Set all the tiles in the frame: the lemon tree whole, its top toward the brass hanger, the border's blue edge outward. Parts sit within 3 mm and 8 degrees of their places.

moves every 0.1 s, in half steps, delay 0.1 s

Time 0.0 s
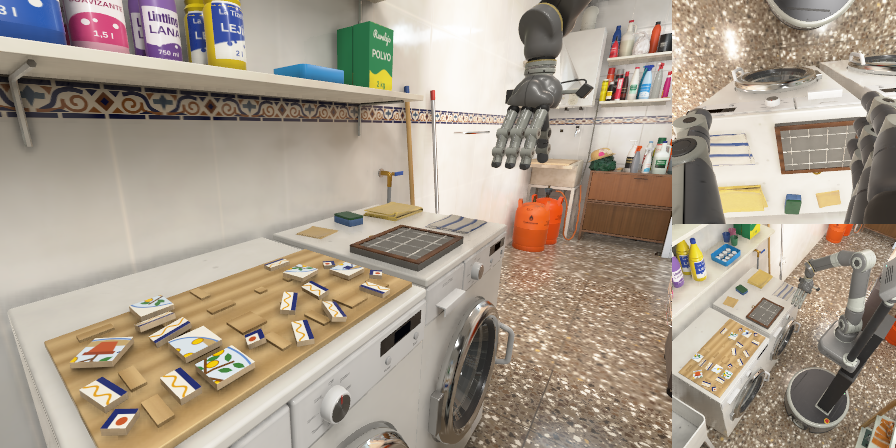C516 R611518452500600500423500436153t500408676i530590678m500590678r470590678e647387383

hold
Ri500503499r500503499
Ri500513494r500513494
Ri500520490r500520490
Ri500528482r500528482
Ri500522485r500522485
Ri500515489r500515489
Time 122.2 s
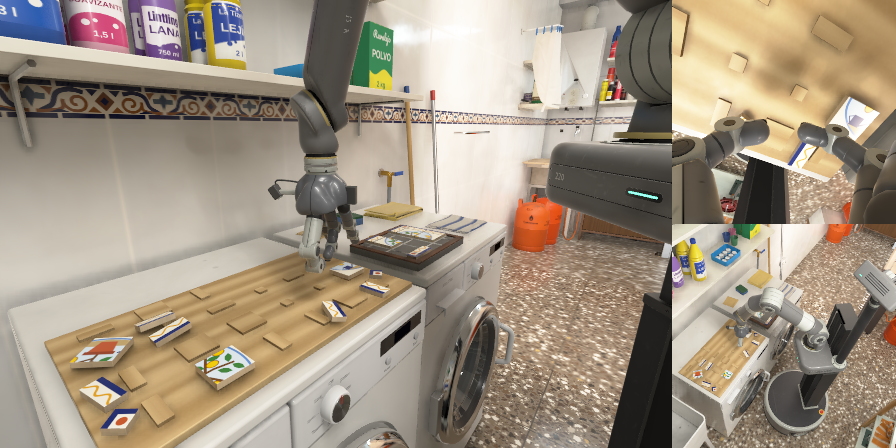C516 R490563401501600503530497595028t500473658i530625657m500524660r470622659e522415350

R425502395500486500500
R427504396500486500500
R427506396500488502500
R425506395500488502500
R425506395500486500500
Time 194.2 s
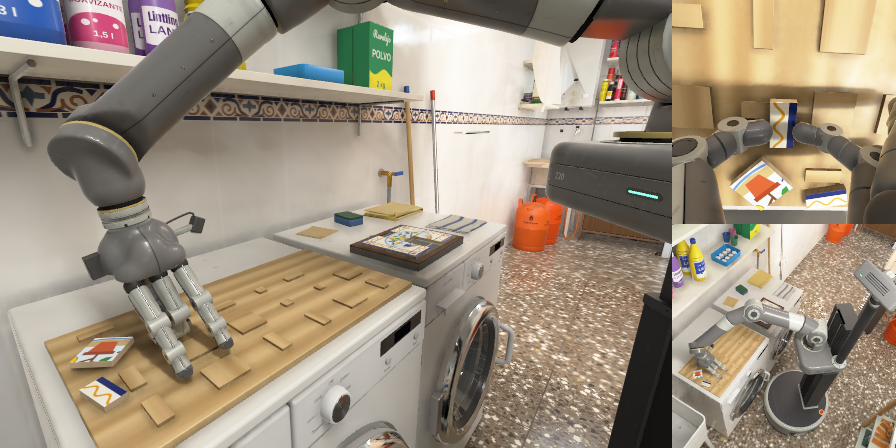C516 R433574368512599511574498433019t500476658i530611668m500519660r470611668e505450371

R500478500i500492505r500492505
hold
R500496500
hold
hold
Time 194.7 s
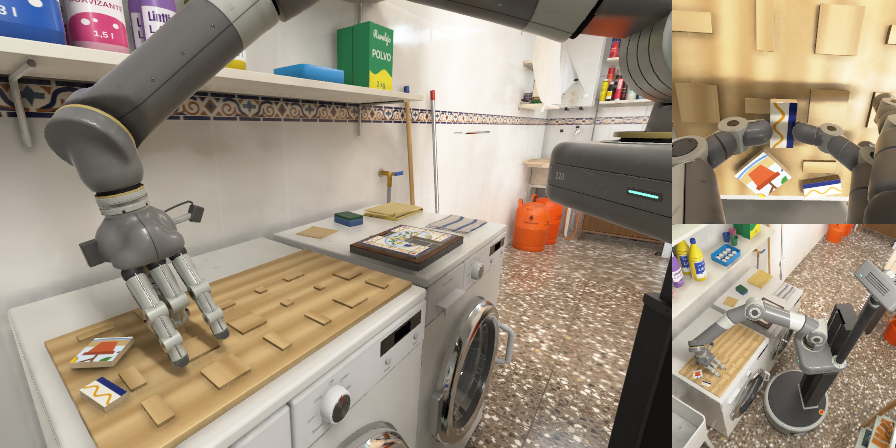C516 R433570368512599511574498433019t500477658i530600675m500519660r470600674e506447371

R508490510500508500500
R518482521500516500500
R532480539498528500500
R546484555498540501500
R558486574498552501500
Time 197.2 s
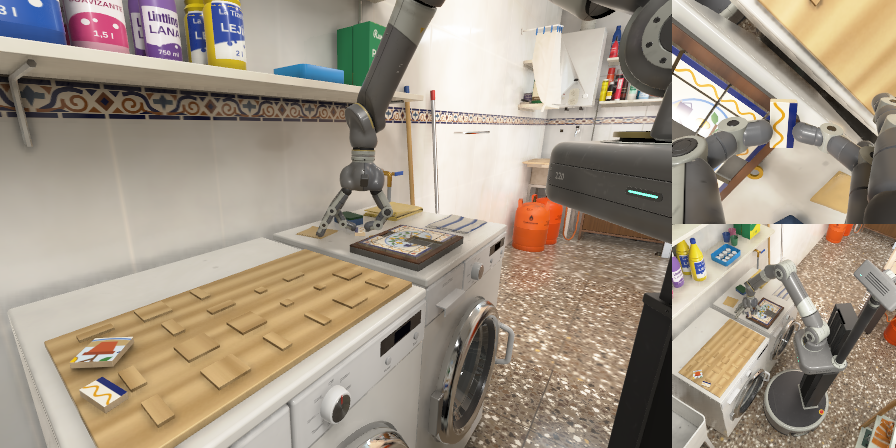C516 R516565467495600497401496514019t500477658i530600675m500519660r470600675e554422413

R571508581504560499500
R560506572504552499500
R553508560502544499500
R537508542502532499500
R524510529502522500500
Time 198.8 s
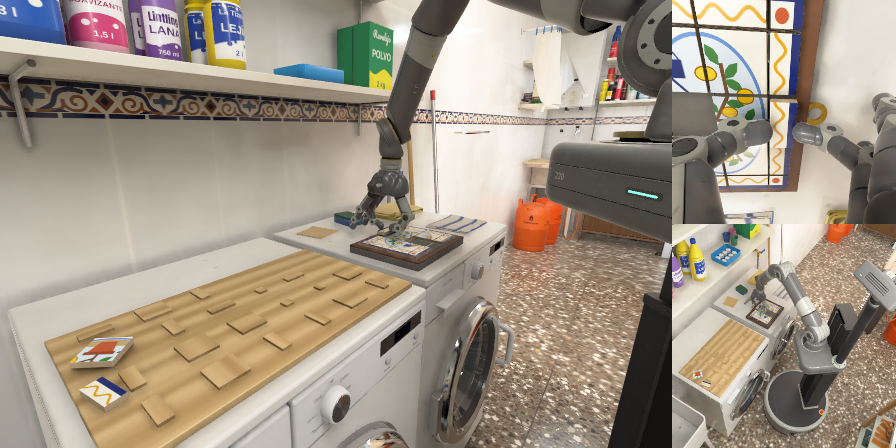C516 R535572490496600503426495567019t500477658i530600675m500519660r470600675e558432423

R498508500498498500500
R499510498
R500508498
R500506498
R500502500
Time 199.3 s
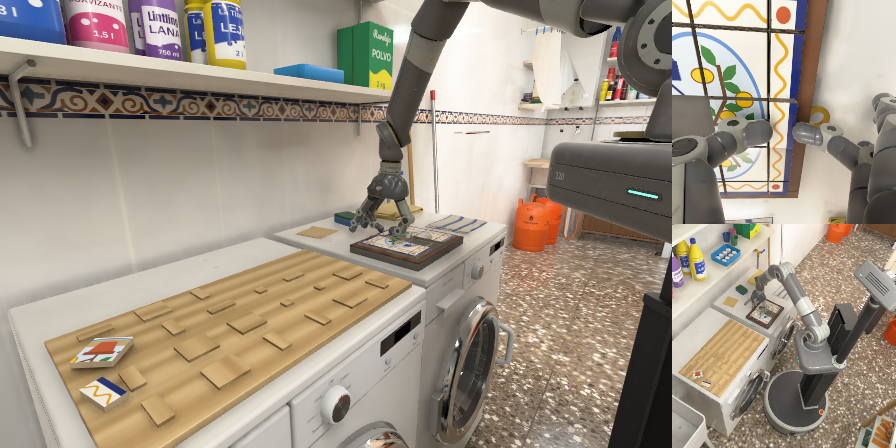C516 R535574490496600502425496567019t500477658i530600675m500519660r470600675e558433424

hold
hold
Rt500503499m500494497
Rt500500501m500499500
Rt500498500m500502500
Rt500497500m500503500
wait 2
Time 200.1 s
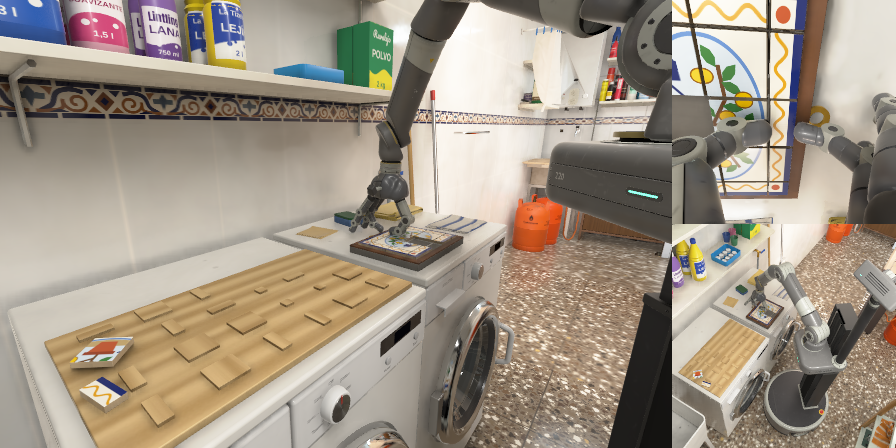C516 R535574490496600502425496566022t500475658i530600675m500521660r470600675e558433423

R500496500t500491501i500507496m500508500r500507496
R500490500t500483504i500514491m500516504r500514491
R497480495t500485504i500514491r500515491
R489474487500502500500t500492503i500513491r500514490
R476472473500506500500i500513490r500512490
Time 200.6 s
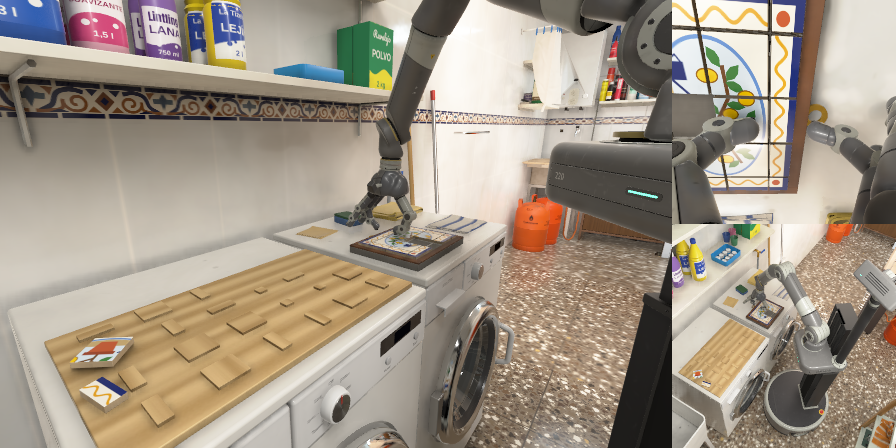C516 R535571489496600502426496567051t500461661i530612667m500535664r470613666e558432423

R458474455500508500500i500510492r500509492
R440480436498510500500
R425486420499514498500i500503497r500503497
R419490410500516498500
R416492405500516500500
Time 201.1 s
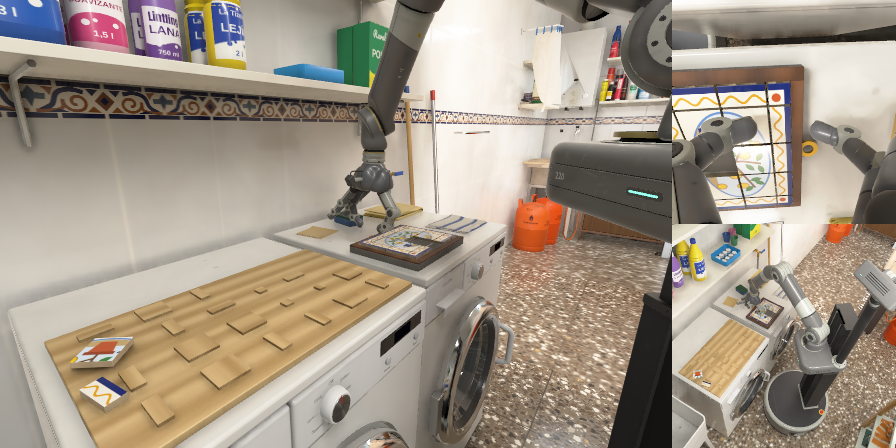C516 R519566473496600502433496574054t500460662i530623658m500537664r470624657e550424412

R416492405498516500500i500503497r500501500
R418494408499514498500
R415494409499514498500
R416496407498516500500
R418498408500516500500
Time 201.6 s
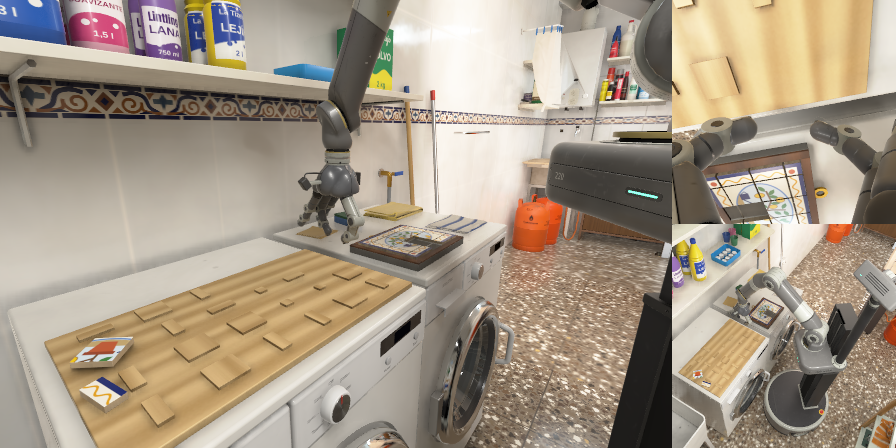C516 R496564447498600502445497583054t500461662i530622660m500537664r470625657e535419395

R418498408500514500500i500504496
R416498407498514500500
R416498407498516500500
R416500407500516500500
R416500407500514500500
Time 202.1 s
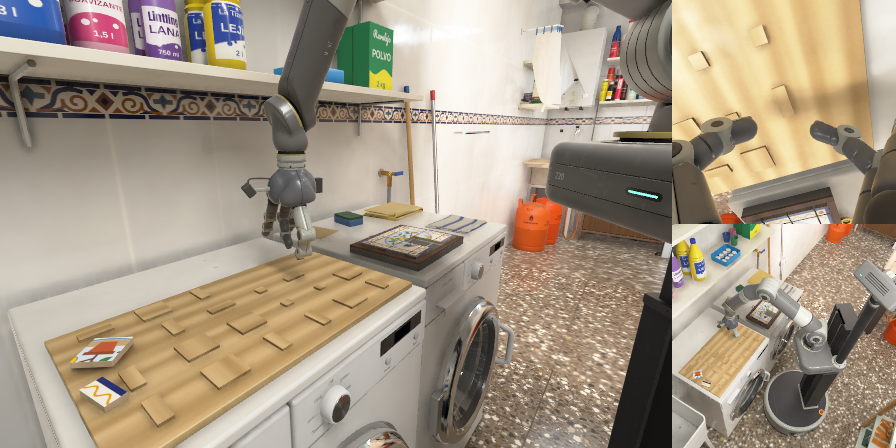C516 R471563419498600502460498592054t500461662i530622660m500537664r470625657e521421372

R418502408500514500500
R417504410500514500500
R415504409500516500500
R416504407498516500500
R416506405498514500500
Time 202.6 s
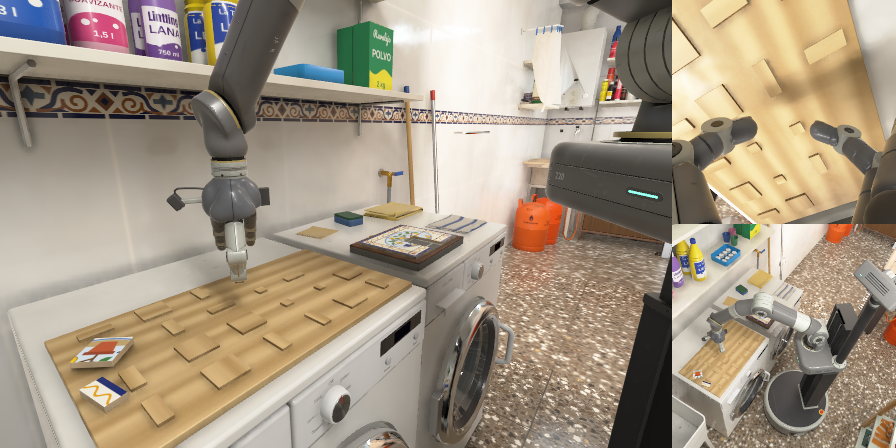C516 R448564393499600501474499597054t500461662i530622660m500537664r470625657e511429355

R417506410500514500500
R417506410500516502500
R416508407500516502500
R422510415500514502500
R432512424500512502500
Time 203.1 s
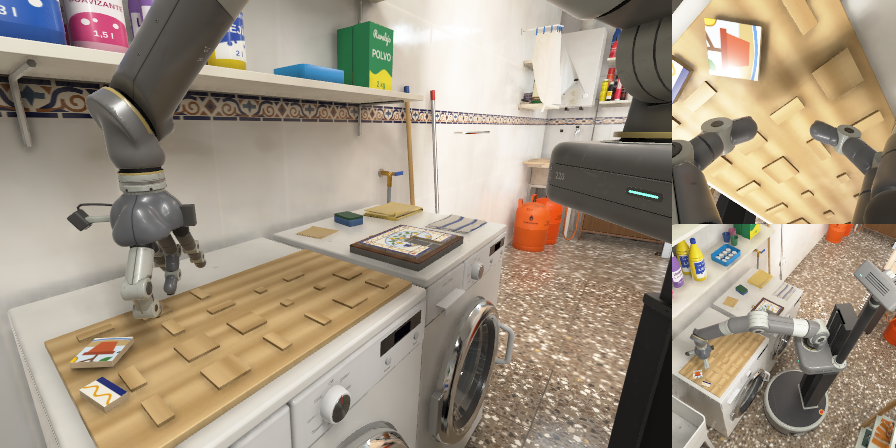C516 R427566370500600501488499599054t500461662i530622660m500537664r470625657e505440343

R445514439500510502500
R459518457500506502500
R472522471498504501500
R485522484
R494516492500502500500
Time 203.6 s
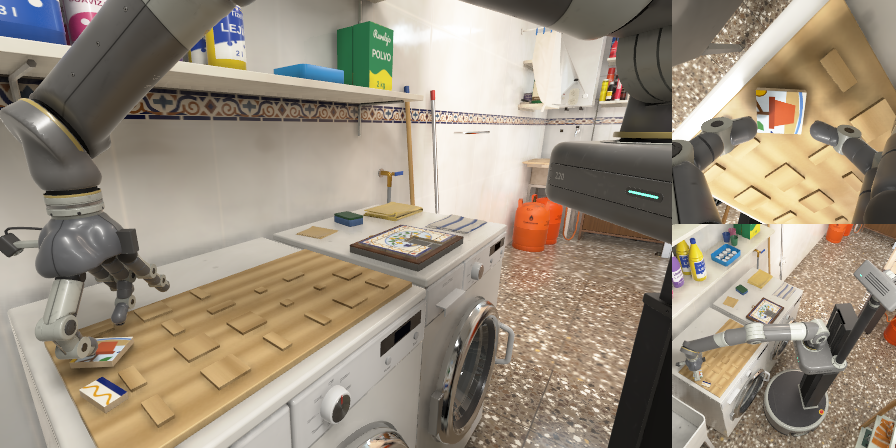C516 R415571357500600501495499600054t500461662i530622660m500537664r470625657e501455337

hold
hold
hold
R500504502
R498510500
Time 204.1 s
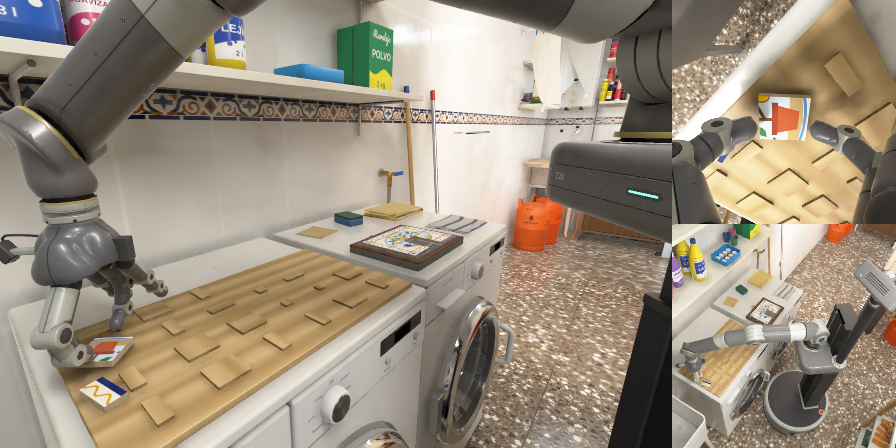C516 R415572357500600501496499600054t500461662i530622660m500537664r470625657e500457336

R498514500
R500512500t500503498i500503497m500496496
R500508500t500505496m500495496
R500506500
Rm500497499
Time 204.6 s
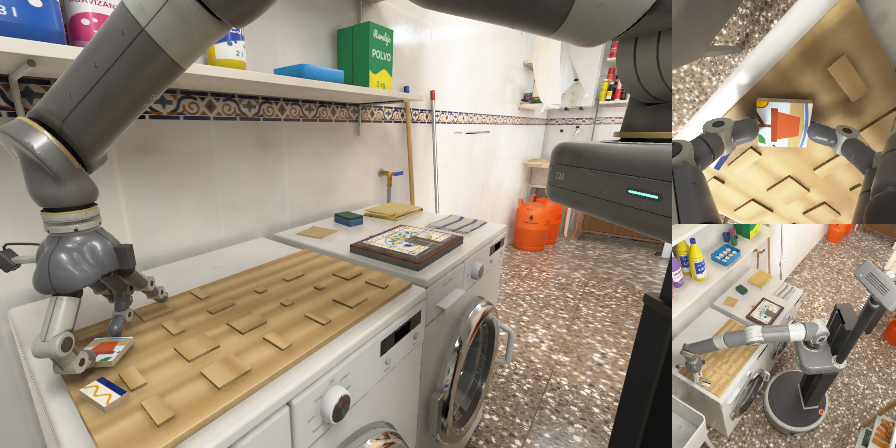C516 R414575356500600501496499600047t500463659i530621660m500533661r470625657e499459337

Rt500500501m500499499
Rt500499503i500503497m500495498r500499501
Rt500501502i500499500m500493497r500496504
Rt500503500i500497503m500492497r500493506
R500500500t500505498i500496503m500493498r500492507
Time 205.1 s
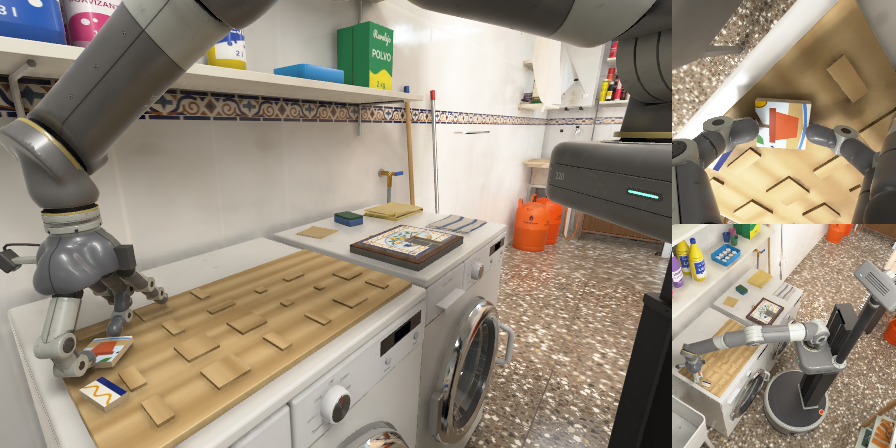C516 R414575357500600501496499600046t500462660i530618663m500532660r470623659e499460337

R500496500i500497502m500493498r500493506
R500490500t500506498i500496503m500492498r500493505
R500484500t500507497i500493505m500491497r500494504
R500480500i500492505m500490497r500496503
R500478500
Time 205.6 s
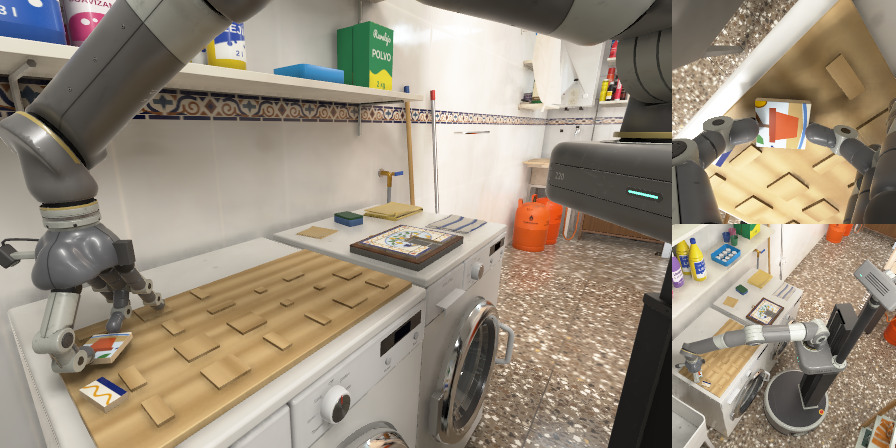C516 R414573356500600501496499600046t500463660i530609669m500532660r470607671e500458337

R502478500i500495503r500501499
R502486500i500494504
Ri500493504
Rt500507497i500496502r500497502
Rr500495503
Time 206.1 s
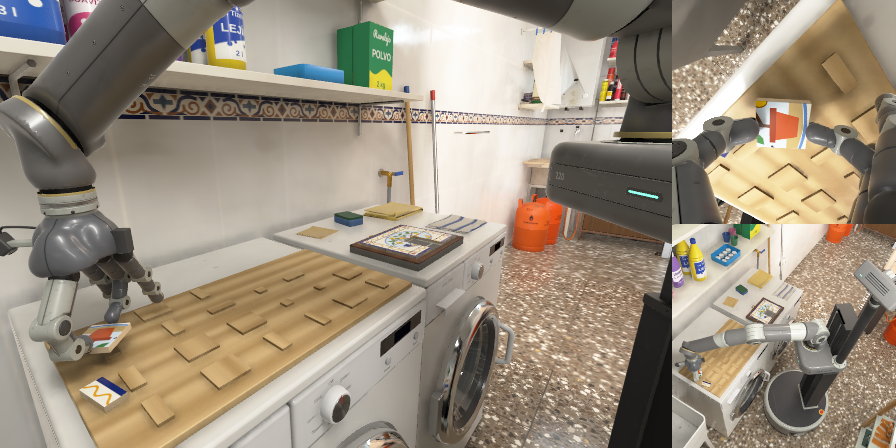C516 R415570356500600501496499600046t500463660i530601674m500532660r470608670e500455336

R501498502i500499500
R510490509500504500500i500497501r500498501
R522484518500512500500r500498501
R543482535500522502500i500496501r500498501
R563484553500530502500
